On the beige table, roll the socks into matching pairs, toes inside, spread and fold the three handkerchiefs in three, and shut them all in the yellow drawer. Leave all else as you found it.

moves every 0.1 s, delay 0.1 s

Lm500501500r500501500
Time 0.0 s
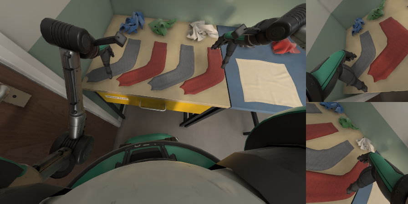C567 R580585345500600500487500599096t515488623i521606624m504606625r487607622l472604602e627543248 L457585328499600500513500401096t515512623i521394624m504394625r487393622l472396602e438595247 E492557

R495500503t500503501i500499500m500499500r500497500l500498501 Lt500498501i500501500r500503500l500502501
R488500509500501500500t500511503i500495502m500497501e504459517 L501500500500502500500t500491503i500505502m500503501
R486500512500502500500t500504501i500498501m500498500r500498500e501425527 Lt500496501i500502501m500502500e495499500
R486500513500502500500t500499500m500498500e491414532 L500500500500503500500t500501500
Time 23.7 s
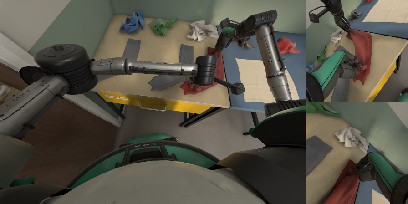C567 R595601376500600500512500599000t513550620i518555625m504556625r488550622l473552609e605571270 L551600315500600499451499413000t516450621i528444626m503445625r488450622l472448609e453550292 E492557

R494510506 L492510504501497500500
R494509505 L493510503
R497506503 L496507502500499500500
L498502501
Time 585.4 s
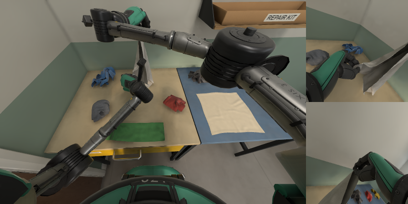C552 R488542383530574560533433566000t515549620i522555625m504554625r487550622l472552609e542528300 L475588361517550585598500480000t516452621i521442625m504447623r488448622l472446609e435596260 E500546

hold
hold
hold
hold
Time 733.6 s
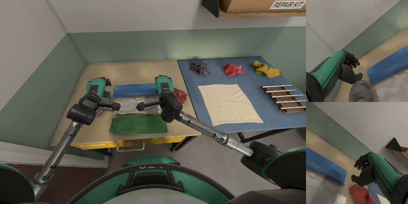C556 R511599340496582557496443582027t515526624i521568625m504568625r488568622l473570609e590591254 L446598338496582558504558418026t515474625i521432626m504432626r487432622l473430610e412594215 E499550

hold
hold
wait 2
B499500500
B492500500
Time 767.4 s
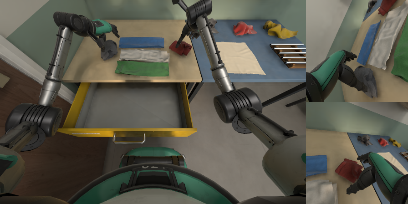C562 R543583390480595523565495576096t515488623i521604625m504606625r487607622l472603603e565572285 L442581385485591538438522424096t515512623i521396625m504394626r487393622l473399604e415574273 E500550

R497508516498502497500e495484511 L491504507496513507500
R497507515499502497500e490485510 L492504506497512507500
R498504509e492491506 L495502504498508505500
Re497497502
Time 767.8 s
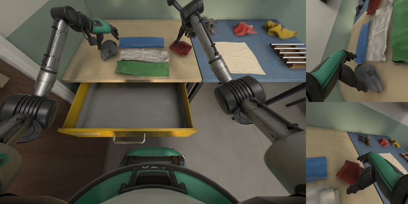C562 R542587396484596521566495575096t515488623i521604625m504606625r487607622l472603603e564565290 L439583387483591537425512435096t515512623i521396625m504394626r487393622l473399604e414569278 E500550

R500500499500500500500
hold
hold
hold
R500499500 Le505504501
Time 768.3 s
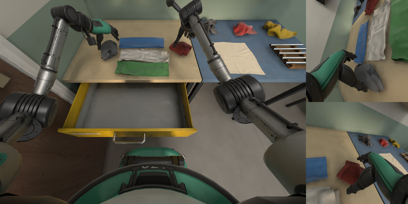C562 R542587397484597521566494574096t515488623i521604625m504606625r487607622l472603603e563564290 L439584387482592536424511436096t515512623i521396625m504394626r487393622l473399604e414568279 E500550

Le513509501
Le520512502
Le523512502
L500500500e520509502
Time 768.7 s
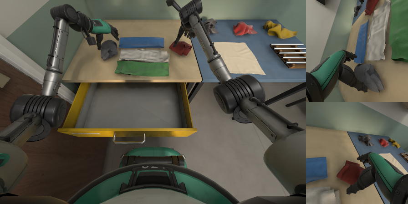C562 R542587397484596521566494574096t515488623i521604625m504606625r487607622l472603603e563564290 L439583387483592536424511436096t515512623i521396625m504394626r487393622l473399604e419571279 E500550

hold
hold
hold
hold
hold
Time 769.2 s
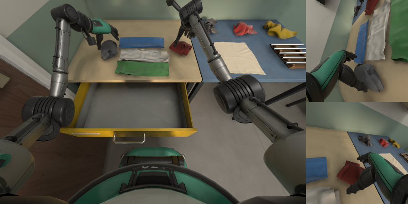C562 R542587397484596521566494574096t515488623i521604625m504606625r487607622l472603603e563564290 L439584387482591536424511436096t515512623i521396625m504394626r487393622l473399604e424573280 E500550

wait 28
R499500502 L497501501500505502500
R499501504500499500500 L493503503500511504500
R498503505 L491505504499514504500
R499504505500499500500 L492506504499514504500
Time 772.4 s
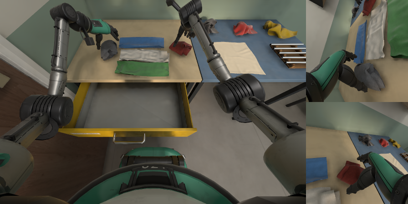C562 R542587398484596521566494575096t515488623i521604625m504606625r487607622l472603603e562563291 L437584388482591538419508442096t515512623i521396625m504394626r487393622l473399604e423571281 E500550

R499505504500499500500 L494507503500514505500
R499506504 L495508503500514505500
R499507503500499500500 L496509502500514505500
R500507502 L497509502499513504500
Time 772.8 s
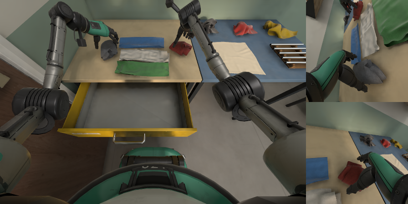C562 R541589399484597520565495576096t515488623i521604625m504606625r487607622l472603603e561562291 L435587390484590540409502459096t515512623i521396625m504394626r487393622l473399604e422567284 E500550

R501509501500499500500 L498510501499509503500
R500511501 L500511501
R500513501 L501514501
R500514500 L500515501
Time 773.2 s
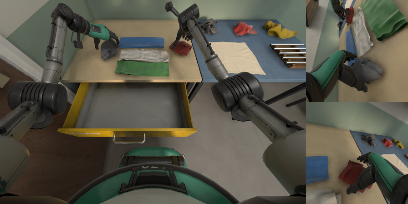C562 R541593400484597520564495577096t515488623i521604625m504606625r487607622l472603603e561563291 L434591391486590541404498471096t515512623i521396625m504394626r487393622l473399604e422563286 E500550

R500516500 L500516500
R500516500 L500516500
R500511500 L500511500
hold
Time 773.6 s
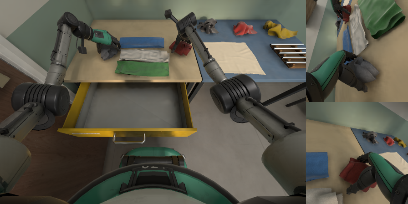C562 R541600400484597520564495577096t515488623i521604625m504606625r487607622l472603603e560564290 L434598391486590541404498471096t515512623i521396625m504394626r487393622l473399604e423565285 E500550

hold
Li500498499
L500500500i500497499
hold
hold
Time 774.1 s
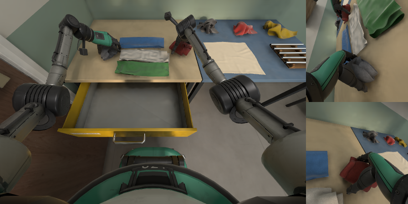C562 R541601400484597520564495577096t515488623i521604625m504606625r487607622l472603603e560565290 L434599391486590541404498471096t515512623i521396625m504394626r487393622l473399604e424565285 E500550

Li500498499
hold
hold
Li500498499
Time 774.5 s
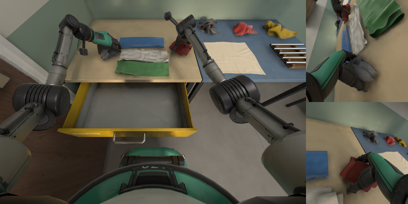C562 R541601400484597520564495577096t515488623i521604625m504606625r487607622l472603603e560564290 L434599391486590541404498471096t515512623i521395624m504394626r487393622l473399604e424565285 E500550

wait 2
Li500496499
hold
Li500496498
Li501500500
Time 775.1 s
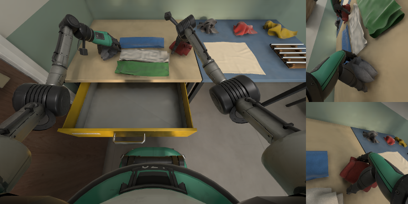C562 R541601400484597520564495577096t515488623i521604625m504606625r487607622l472603603e560564290 L434599391486590541404498471096t515512623i521393624m504394626r487393622l473399604e424565285 E500550

Li500501501
Li500502501
hold
hold
